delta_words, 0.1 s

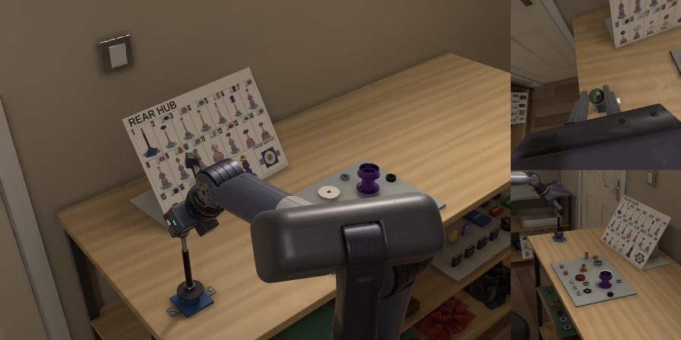R -173 733 939, -43 77 48, 74 0 67, 29. Base. Camera 938, -2 54 84, 100 4 0

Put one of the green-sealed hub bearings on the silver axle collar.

R right 1 down 10 tipnear 1 tipright 1 close 28
